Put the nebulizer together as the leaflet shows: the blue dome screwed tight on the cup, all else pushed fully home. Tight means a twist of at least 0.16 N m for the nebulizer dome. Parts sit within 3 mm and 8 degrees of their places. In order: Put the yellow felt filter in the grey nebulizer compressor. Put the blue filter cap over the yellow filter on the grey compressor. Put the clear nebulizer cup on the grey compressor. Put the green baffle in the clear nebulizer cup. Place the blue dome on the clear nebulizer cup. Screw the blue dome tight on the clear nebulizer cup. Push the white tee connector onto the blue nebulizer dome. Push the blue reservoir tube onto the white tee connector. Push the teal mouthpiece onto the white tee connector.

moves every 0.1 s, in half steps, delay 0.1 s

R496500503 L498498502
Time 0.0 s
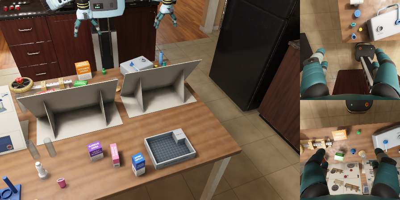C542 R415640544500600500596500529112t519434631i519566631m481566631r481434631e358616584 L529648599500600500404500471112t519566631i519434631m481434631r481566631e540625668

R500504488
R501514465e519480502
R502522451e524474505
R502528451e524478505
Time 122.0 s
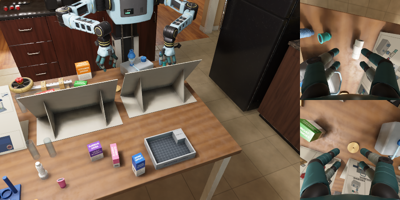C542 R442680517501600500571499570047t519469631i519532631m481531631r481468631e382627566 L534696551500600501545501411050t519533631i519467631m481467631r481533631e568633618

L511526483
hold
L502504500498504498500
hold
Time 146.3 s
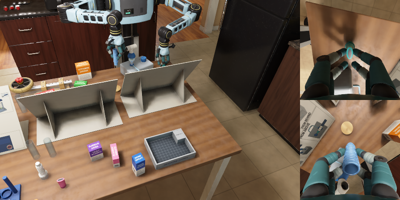C542 R456669534500600500410500543019t519484631i519519630m481503629r481493629e386621563 L527706574499600500551500414010t518512632i519486632m481489631r481510631e578638630

Li500500499m500505500r500495500
Lm500505500r500495500
Lt500497499i500505499m500503499r500497499
Lt500492497i500513495m500510495r500490495
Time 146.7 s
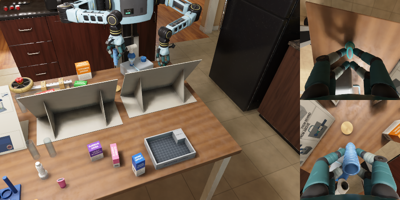C542 R456669534500600500410500543019t519484631i519519630m481503629r481493629e386621563 L527706574499600500551500414011t519513631i519486631m481493631r481507632e578638630

Lt500487494i500520491m500516490r500484490
Lm500516490r500484490
L500484502t500488495i500519491m500516491r500484491
L500464502i500520491m500516491r500484491
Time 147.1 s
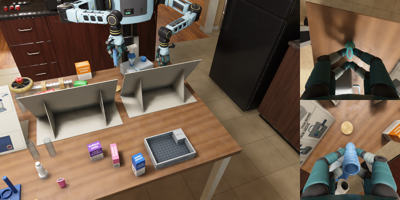C542 R456669534500600500410500543019t519484631i519519630m481503629r481493629e386621563 L527706574499600500551500414007t519511630i519488631m481494630r481505630e578638630

L498450502493500507500t500488495m500517491r500483491
L495448505488498519500
L491450504479498529500i500521490
L485450505475496536500t500487494m500518490r500482490e539492559
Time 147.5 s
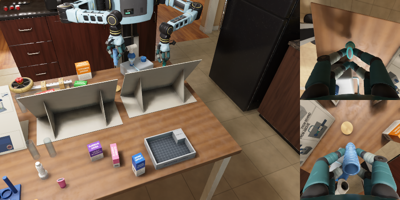C542 R456669534500600500410500543019t519484631i519519630m481503629r481493629e386621563 L526698574492599494551499414007t519512630i519488631m481494630r481505630e582636634

L480450504471496539500
L476450505472496541500
L474452503472498541500
L472452504472498541500
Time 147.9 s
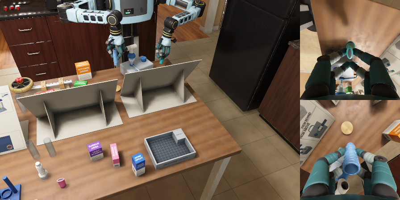C542 R456669534500600500410500543019t519484631i519519630m481503629r481493629e386620563 L522690574471593478554497416007t519511630i519488631m481494630r481505630e588635644

L472452504472498541500
L472454504472496541500
L470454504472496542500
L470456504472496542500
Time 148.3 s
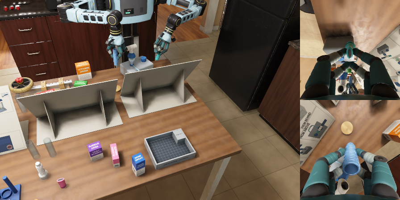C542 R456669534500600500410500543019t519484631i519519630m481503629r481493629e386620563 L517682574452580464556496417007t519511630i519488631m481494630r481505630e591637653

L468456504472498542500
L468456502472498541500
L466456503472498541500
L468456502472498542500
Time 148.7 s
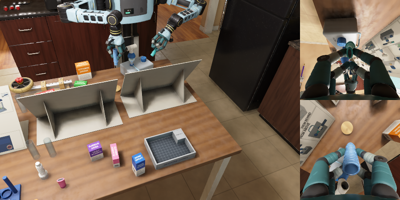C542 R456669534500600500410500543019t519484631i519519630m481503629r481493629e386620563 L511675573437561452558496418007t519511630i519488631m481494630r481505630e592639661

L466458503472498542500
L466458503472498542500
L464458503472498542500
L464460503474498542500
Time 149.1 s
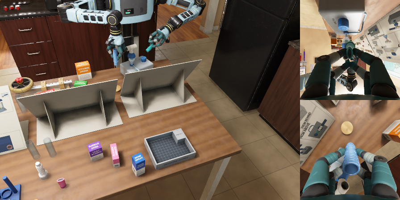C542 R456669534500600500410500543019t519484631i519519630m481503629r481493629e386620563 L506667574426537445559497419007t519511630i519488631m481494630r481505630e592642666

L464460501474498542500
L463462499474498542500
L465464501475498538500
L471470500478498533500
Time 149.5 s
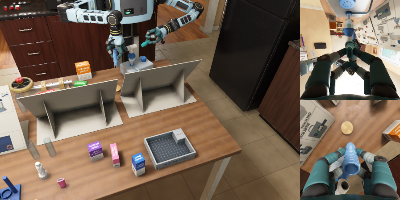C542 R456669534500600500410500543019t519484631i519519630m481503629r481493629e386620563 L500660573420512441560500420007t519511630i519488631m481494630r481505630e588652668

L482478502484498524500
hold
hold
L496498501
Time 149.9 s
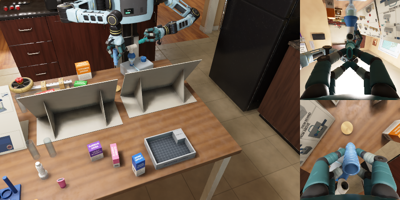C542 R456669534500600500410500543019t519484631i519519630m481503629r481493629e386620563 L498658573420500440560500420007t519511630i519488631m481494630r481505630e584660670

hold
hold
L491516496496504499500
L483532489493508495500t499488495i500522489
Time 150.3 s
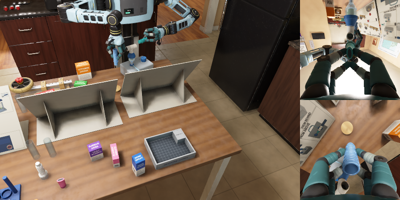C542 R456669534500600500410500543019t519484631i519519630m481503629r481493629e386620563 L497658573420499440560500420007t519511630i519488631m481494630r481505630e584661670

L478534484493508495500
L479522486495506497500
L486510491
hold
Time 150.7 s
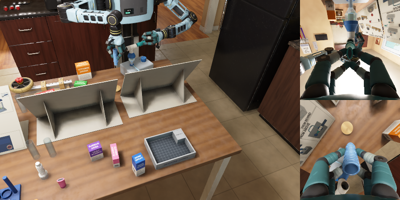C542 R456669534500600500410500543019t519484631i519519630m481503629r481493629e386620563 L494662570418499443557497418007t518511630i519488631m481494630r481505630e580666667

hold
L498498502
hold
hold
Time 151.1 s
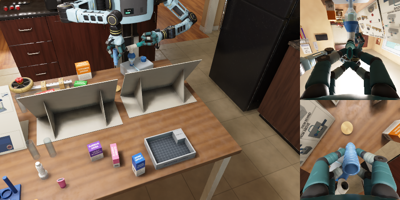C542 R456669534500600500410500543019t519484631i519519630m481503629r481493629e386620563 L494662570418499443557497418007t518511630i519488631m481494630r481505630e580666666

L493500497
L489500494
L484500491
L483498489502500500500
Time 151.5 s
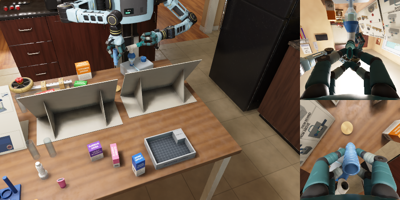C542 R456669534500600500410500543019t519484631i519519630m481503629r481493629e386620563 L492663569418499443557497418007t518511630i519488631m481494630r481505630e580666665

L482498489
L482498489
L484498491
L488498492
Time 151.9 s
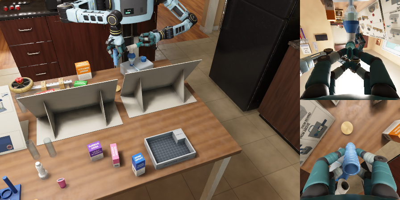C542 R456669534500600500410500543019t519484631i519519630m481503629r481493629e386620563 L489662567418500443557497418007t518511630i519488631m481494630r481505630e579666661

hold
hold
Lt501488495i499522488
Li499522488
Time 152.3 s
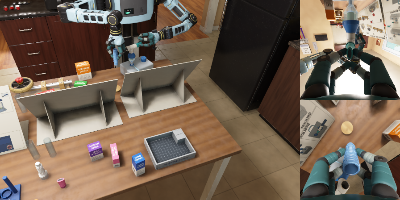C542 R456669534500600500410500543019t519484631i519519630m481503629r481493629e386620563 L489663566418500443557497418007t518511630i519488631m481494630r481505630e579665660

Li499522488
Li499522488
Li499522488
L496500499i499522488
Li499522488
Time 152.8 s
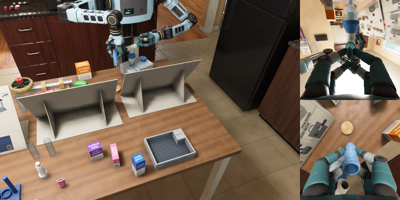C542 R456669534500600500410500543019t519484631i519519630m481503629r481493629e386620563 L489662566418500443557497418007t519511630i519488631m481494630r481505630e579665660

Li498522488
Li498522488
Li498522488
Li498522488
Li498522488
Li498522488
L498500500i498522488
L498500502i498522488
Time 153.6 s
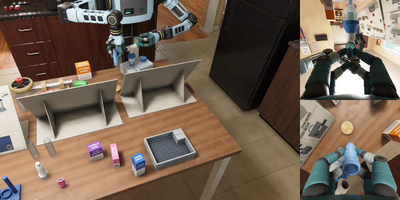C542 R456669534500600500410500543019t519484631i519519630m481503629r481493629e386620563 L489663566418500443557497418007t519511630i519488631m481494630r481505630e579665659

Li498522488
Li498522488
L498498502i498522488
Li498522488
Li498522488
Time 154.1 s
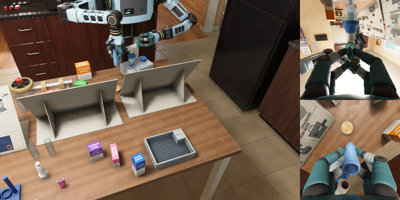C542 R456669534500600500410500543019t519484631i519519630m481503629r481493629e386620563 L489663566418500443557497418007t519512630i519488631m481494630r481505630e579665660

Li498522488
Li498522488
Li498522488
Li498522488
L496498503i498522488
Li498522488
Li498522488
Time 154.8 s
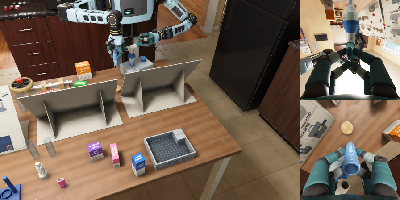C542 R456669534500600500410500543019t519484631i519519630m481503629r481493629e386620563 L489662566418500443557497418007t519512630i519488631m481494630r481505630e579665660

Li498522488
L498500500i499522488
Lt500488496i499522488
Lt500494498i499512495m500509496r500491496
Lt500500499i500499500m500499500r500499500
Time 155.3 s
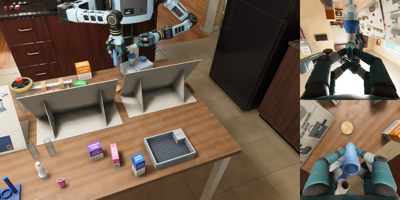C542 R456669534500600500410500543019t519484631i519519630m481503629r481493629e386620563 L489663566418500443557497418007t519512631i519488630m481494630r481505630e579665660

Lt500502500i500498500m500498500r500502500
Lt500504500i500496500m500496500r500504500
Lt500511500i500490500m500487500r500514500
Lt500512500i500489500m500486500r500515500
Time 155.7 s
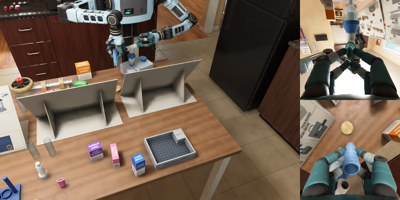C542 R456669534500600500410500543019t519484631i519519630m481503629r481493629e386620563 L489663566418500443557497418014t519515630i519485631m481491630r481508630e579665659

Lt500506500i500493500
Li500498500m500494500r500507500
Lm500497501
hold
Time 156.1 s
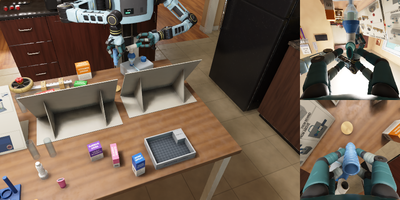C542 R456669534500600500410500543019t519484631i519519630m481503629r481493629e386620563 L488663566418500443557497418030t519523630i519477631m481478631r481522631e579665659

hold
R496494501507504493500 L508498509
R494488501513506483500 L518498517
R490482500520510476500 L531498524
R485480499525512470500 L541496532
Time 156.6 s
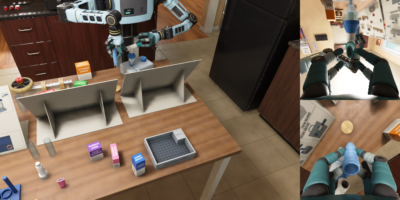C542 R456668534505600504411503545019t519484631i519519630m481503629r481493629e384621565 L490662567418500443557497418030t519523630i519477631m481477631r481523631e580665662

R484478499528514468500 L549482539
R485478497530514465500 L554470542
R485478499530514465500 L551468539
R485476499532512465500 L541474532
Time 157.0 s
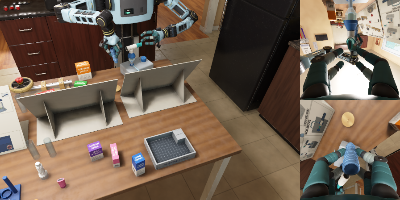C542 R454665533523596518415511552018t519484631i519519630m481503629r481493629e378623568 L498660573418500443557497418030t519523630i519477631m481477631r481523631e583662672

R485476499532512467500 L527484521
R485476499532512467500
R484478499534512468500
R486478501534512468500
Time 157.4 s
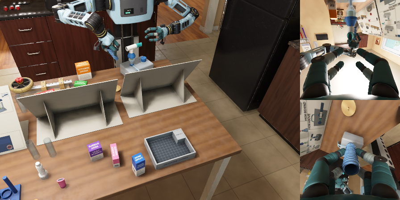C542 R452661533542585532422516560018t519484631i519519630m481503629r481493629e375624570 L503657576418500443557497418030t519523630i519477631m481477631r481523631e584660675

R486478501534512468500
R486478503534512468500
R487478505534510468500
R489478506536508468500
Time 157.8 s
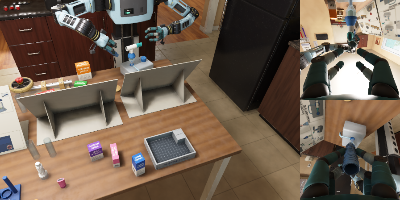C542 R450657534558569543429517568018t519484631i519519630m481503629r481493629e373626572 L502657576418500443557497418030t519523630i519477631m481477631r481523631e584660675

R491480508537508470500
R494484511537508470500
R501490516537506472500
R506500519539506472500i500474487
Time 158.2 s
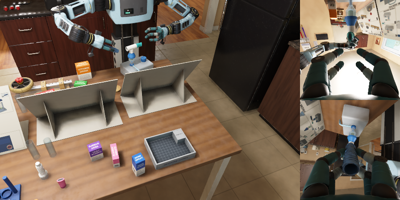C542 R449654535570548552435514574018t519484631i519519630m481503629r481493629e372629573 L502657576418500443557497418030t519523630i519477631m481477631r481523631e584660675

R510508520539504472500
R514516518539504472500
R515518515539504472500
R515520515537504472500
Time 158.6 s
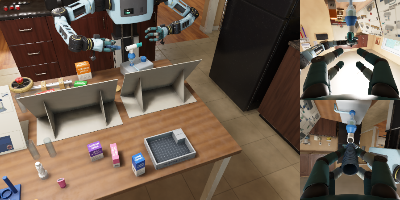C542 R451655538577525559438507578018t519484631i519518630m481503629r481493629e373633573 L502657576418500443557497418030t519523630i519477631m481477631r481523631e584660675

R513518514534502475500
R511516512528502478500
hold
hold
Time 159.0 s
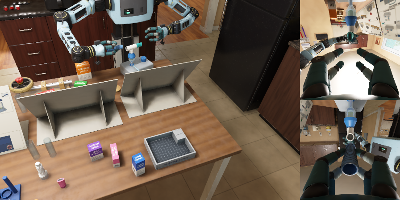C542 R453657539580503560440501580018t519484631i519518630m481503629r481493629e375638572 L502657576418500443557497418030t519523630i519477631m481477631r481523631e584660675

R501500504504500497500
hold
hold
hold
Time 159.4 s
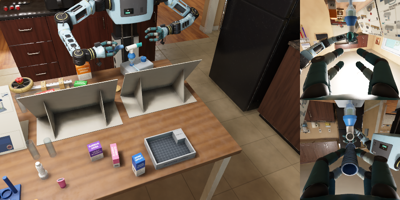C542 R453658539580499560440500580018t519484631i519518630m481503629r481493629e375638572 L502657576418500443557497418030t519523630i519477631m481477631r481523631e584660675

hold
hold
L501500504
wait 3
R510520510498500502500e504498497
R520538516496502503500
R524540520
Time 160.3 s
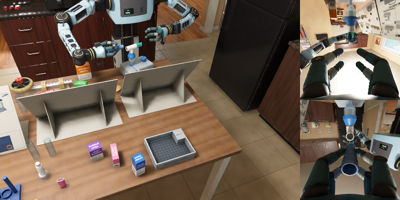C542 R454659540580500560440500580018t519484631i519518630m481503629r481493629e375638572 L503657576418500443557497418030t519523630i519477631m481477631r481523631e584660675

R522528518i500476488
R515514515
hold
hold
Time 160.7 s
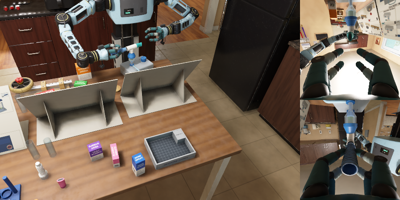C542 R457664542580501560440500580018t519484631i519518630m481503629r481493629e375639572 L503657576418500443557497418030t519523630i519477631m481477631r481523631e584660675

hold
hold
R505498505500500502500
R510498508
R515498511
